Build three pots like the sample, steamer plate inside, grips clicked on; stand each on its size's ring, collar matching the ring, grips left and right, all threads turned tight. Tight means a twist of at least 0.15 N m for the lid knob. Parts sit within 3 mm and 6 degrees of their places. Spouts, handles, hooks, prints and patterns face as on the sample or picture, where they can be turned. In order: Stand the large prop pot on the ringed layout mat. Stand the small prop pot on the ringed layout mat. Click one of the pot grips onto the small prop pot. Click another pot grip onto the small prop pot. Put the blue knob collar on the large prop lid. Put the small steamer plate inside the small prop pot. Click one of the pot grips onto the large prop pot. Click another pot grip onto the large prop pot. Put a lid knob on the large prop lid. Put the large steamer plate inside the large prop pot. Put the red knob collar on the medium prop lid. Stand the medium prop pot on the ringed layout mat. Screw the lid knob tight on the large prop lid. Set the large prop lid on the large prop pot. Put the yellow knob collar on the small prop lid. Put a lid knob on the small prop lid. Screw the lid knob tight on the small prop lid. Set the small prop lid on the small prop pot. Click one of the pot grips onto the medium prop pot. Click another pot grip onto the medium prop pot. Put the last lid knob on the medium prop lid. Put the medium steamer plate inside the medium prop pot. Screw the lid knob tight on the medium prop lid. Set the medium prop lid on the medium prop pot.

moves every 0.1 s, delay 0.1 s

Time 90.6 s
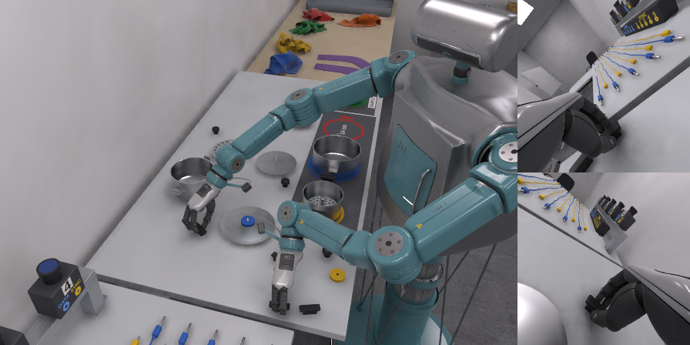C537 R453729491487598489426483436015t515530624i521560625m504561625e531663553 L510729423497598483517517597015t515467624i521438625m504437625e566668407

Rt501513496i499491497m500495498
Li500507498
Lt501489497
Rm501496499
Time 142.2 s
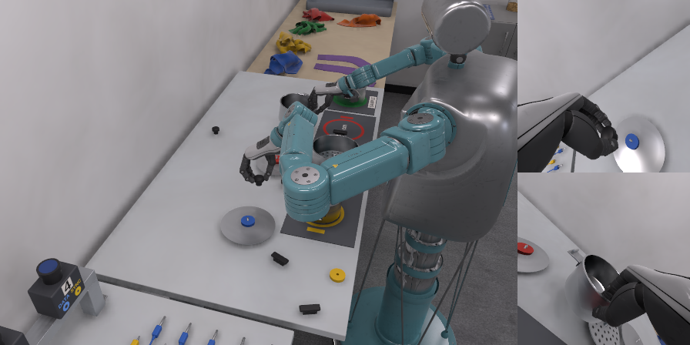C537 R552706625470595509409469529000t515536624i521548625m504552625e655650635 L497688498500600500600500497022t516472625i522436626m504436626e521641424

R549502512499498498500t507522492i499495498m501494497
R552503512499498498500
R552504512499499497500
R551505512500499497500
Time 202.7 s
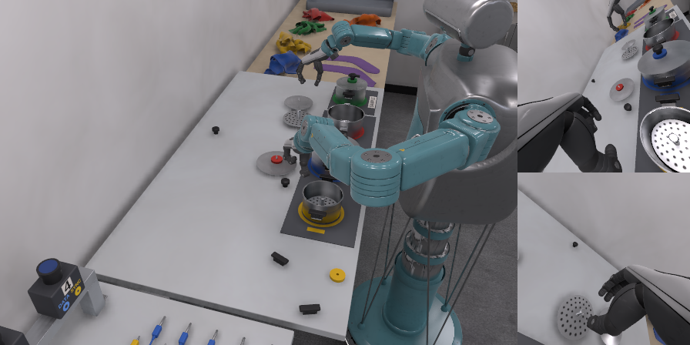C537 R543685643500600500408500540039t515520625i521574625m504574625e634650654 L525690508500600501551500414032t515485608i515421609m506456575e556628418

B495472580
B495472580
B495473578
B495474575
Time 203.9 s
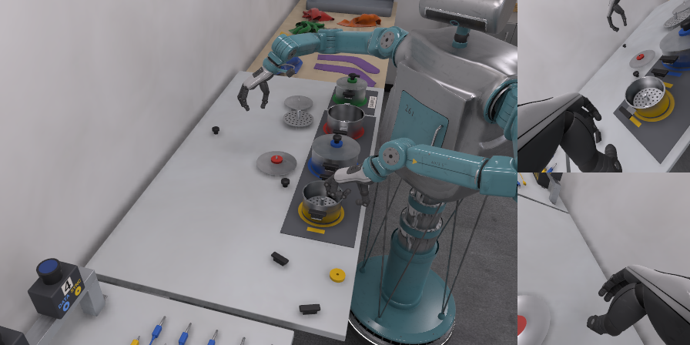C537 R493685595500600500402500480039t515520625i521574625m504574625e562650656 L555691474500600501591500458032t515485608i515421609m506456575e632628418

B499497509
hold
hold
hold
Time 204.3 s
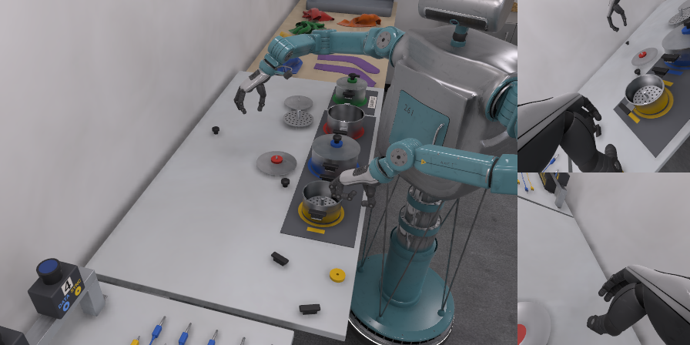C537 R491685591500600500403500477039t515520625i521574625m504574625e558650655 L558691472500600501592500461032t515485608i515421609m506456575e637628419

hold
hold
hold
R497502503 L500502498500499500500
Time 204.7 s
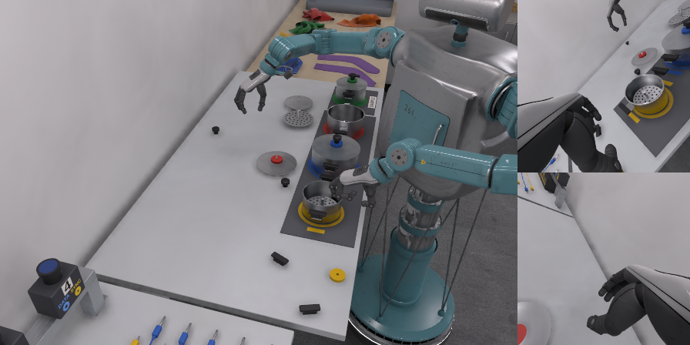C537 R491685591500600500403500477039t515520625i521574625m504574625e558650655 L558690472500600501592500461032t515485608i515421609m506456575e637628419

R493506507 L499506496500498500500
R486512514 L497511492500496500500
R480517521 L496515488500494500500
R475522527 L494521484500492500500
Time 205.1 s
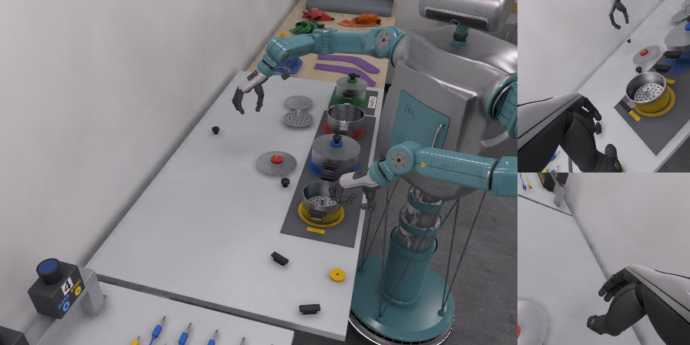C537 R488688594500600500403500477039t515520625i521574625m504574625e559650655 L557693470500600501593500464032t515485608i515421609m506456575e637629419

R471524530 L493526481500490500500
R469526532 L493530478500489500500
R469527533 L492532476500488500500
R469526533 L492532476499488500500
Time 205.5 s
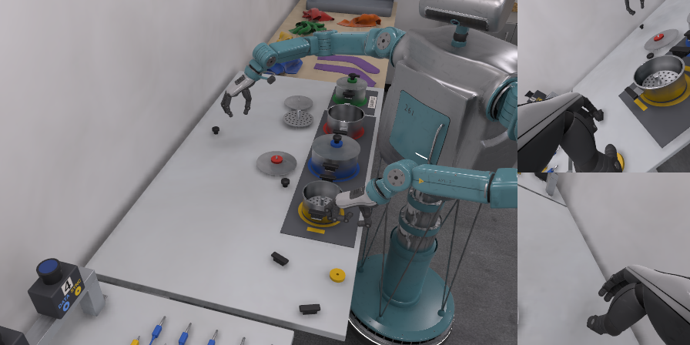C537 R477698607501600499403501477039t515520625i521574625m504574625e559652655 L554703463500600501597500477032t515485608i515421609m506456575e637635419

R469526532 L492532477499488500500
R469527532 L492530478500488500500e496514503
R469526532 L492528479500489501500e494513504
R472523529501500501500 L494524481499491501500
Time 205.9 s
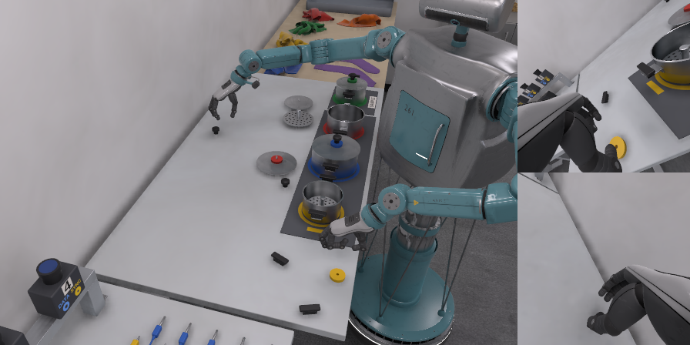C537 R464709620501600499403501477039t515520625i521574625m504574625e555659649 L551717453501600501600499494032t515485608i515421609m506456575e636642420

R476519524 L496519486499493500500
R483514517 L497512490500495500500
R490508510 L498507494500497500500
R496504504 L499503497
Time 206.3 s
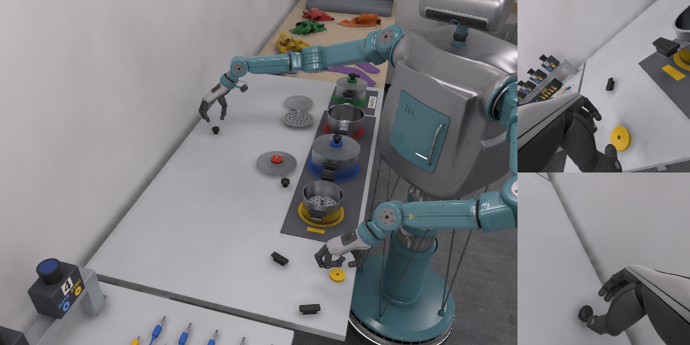C537 R454717631500600499403500477039t515520625i521574625m504574625e547661637 L549725447500600500600500505032t515485608i515421609m506456575e634646422

hold
hold
L500500501
R500500500 L500501501
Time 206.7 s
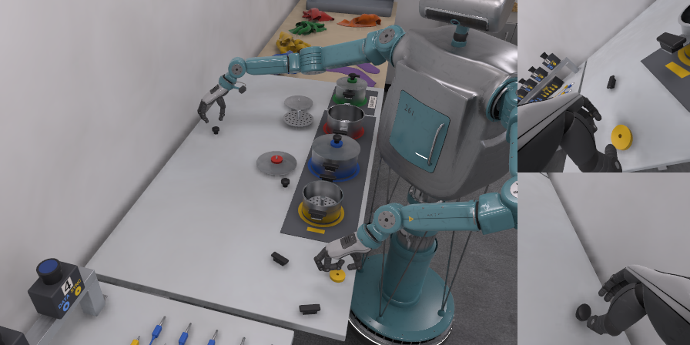C537 R453718632500600500403500477039t515520625i521574625m504574625e546661636 L549726446500600500600500506032t515485608i515421609m506456575e634647422

R502504498 L502505504
R504509496 L503509506
R504516496 L503516506
R503520497500499500500 L502520505
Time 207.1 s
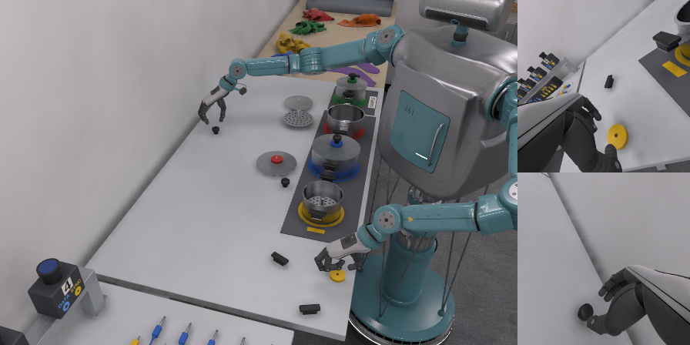C537 R453720631500600500403500477039t515520625i521574625m504574625e547662636 L549728447500600500600500506032t515485608i515421609m506456575e634648422

R502519498 L502519503
R501515499 L501515501
R500508500
L500503500
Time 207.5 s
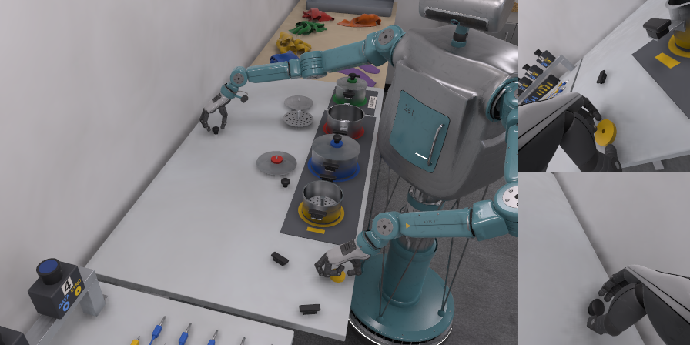C537 R454727630500600500403500476039t515520625i521574625m504574625e547665634 L550735449500600500600500506032t515485608i515421609m506456575e633653424

hold
hold
Rt500507500i500495500m500495500 Lt501495499i501505499
hold
Rt500507500i500495500m500495500 Lt501496499
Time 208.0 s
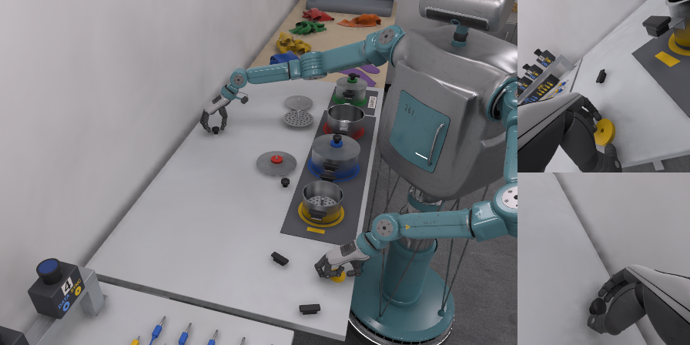C537 R454728630500600500403500476033t515523625i521572625m504572625e547665633 L550735449500600500600500506028t516483607i516423608m506456575e633653424

Rt500506500i500495500m500495500 Lt501496499i501505500
Rt500505500i500495500m500495500 Lt501496499i501505500
Rt500500499i500499500m500495500 Lt500497500i500505500
Rt500503499i500498500m500499500 Lt500501500i500501500m500500499
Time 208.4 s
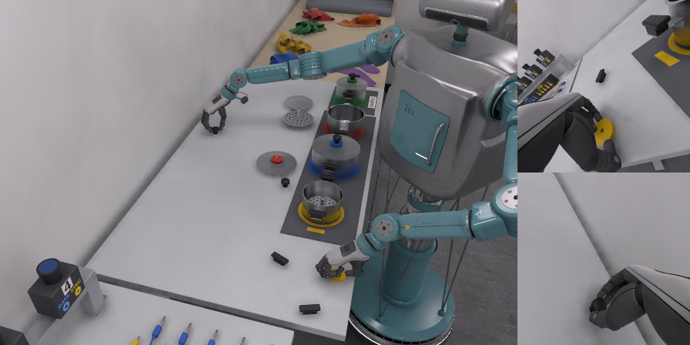C537 R454728630500600500403500476024t515528625i521567626m504566626e547665633 L550736449500600500600500506022t517479606i517428608m506456575e633653424

Rt500508498i500497499m500499499 Lt500499499i500502499m500500497
Rt500507499m500500499
Rm500499499 Lt500497499i500503499m500500497
Rt500505499m500498499 Lm500500497
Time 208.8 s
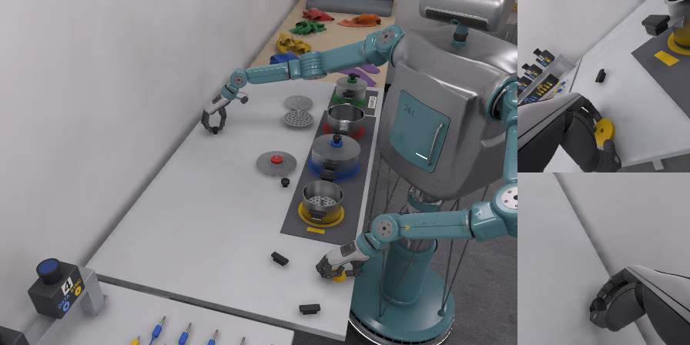C537 R454728630500600500403500476023t515529625i521567625m504567626e547665633 L550736449500600500600500506022t517479606i517429607m506456572e633653424

Lm500500497
Lm500500497
Rt501509498i500494499m500497499 Lm500500497
Rt501514496i499491497m500495498
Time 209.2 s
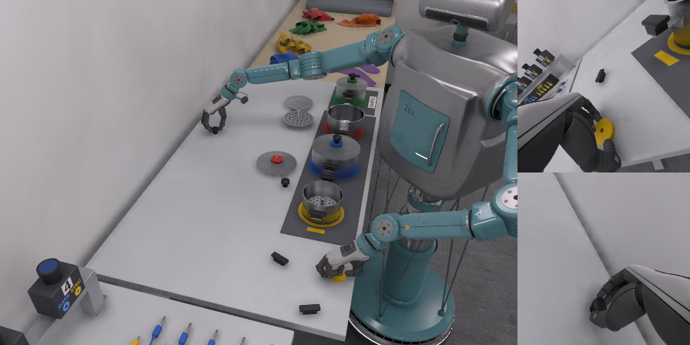C537 R454728630500600500403500476023t515529625i521567625m504567625e547665633 L550736449500600500600500506022t517479606i517428607m506456568e633653424

Rt501516495i499490497m500494498
Ri499490497
Rt502516495i500489497
hold
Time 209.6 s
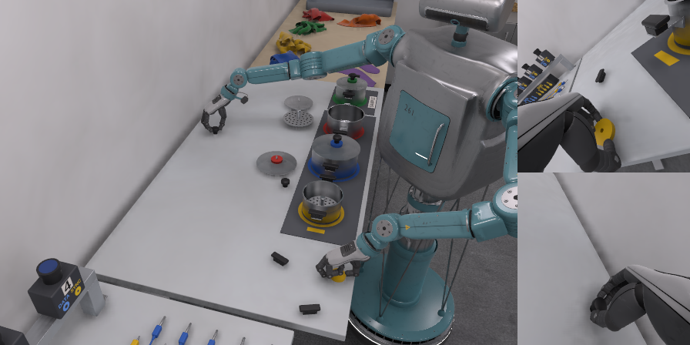C537 R454728630500600500403500476021t515530624i521567625m504566625e547665633 L550736449500600500600500506022t517479606i517428607m506456567e633653424

hold
R500494500t502517495 L500496500
R501487499i499488497m501494498 L499491500
R504477497500496500500t502518495 L498482500
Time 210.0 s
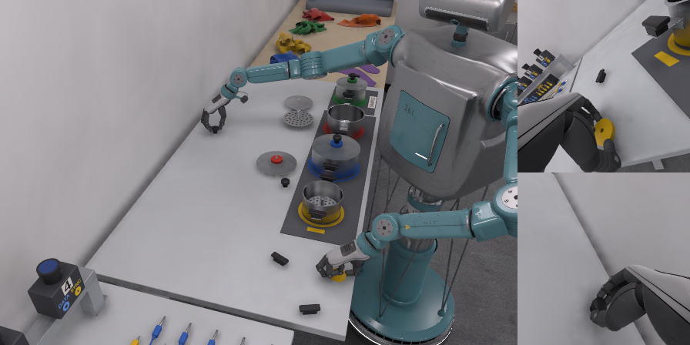C537 R454726630500600500403500476021t515530624i522566625m504566625e547665634 L550735449500600500600500506022t517479606i517428607m506456567e633653424

R508468492500492500500t502518494 L495475500500499500500
R513459487500489500500 L487469499e493481498
R517455482500488500500 L480465499500499500500e487479500
R519454480499487499500 L474465498e483480503
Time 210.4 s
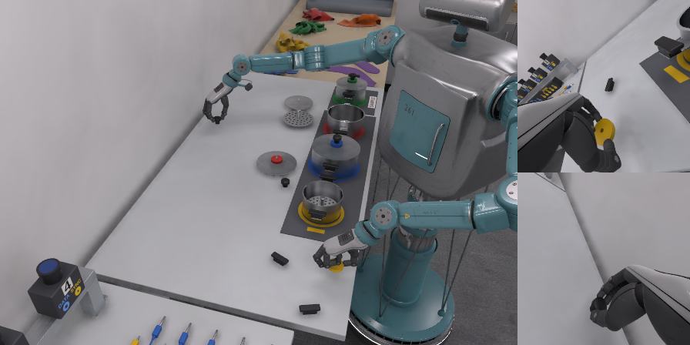C537 R458712626499600501406500465021t515530624i522566625m504566625e551661642 L546724448500600500600500507022t517479606i517428607m506456567e633648423

R520455479499486499500 L473467499500499500500
R518459480499487500500 L475471499
R516466483500490500500 L479478499500499500500
R512476488500493499500 L485485499
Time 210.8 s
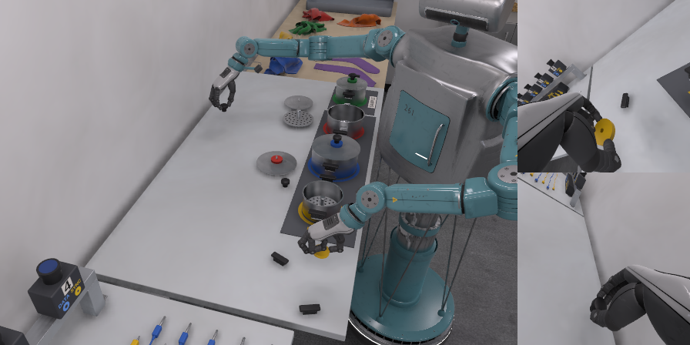C537 R466694617499600500414500448021t515530624i522566625m504566625e554655649 L536711448500600500600500508022t517479606i517428607m506456567e626641424

R507485493499495499500 L491491499
R503493496 L496496500
hold
R500500500500500500500 L500500500
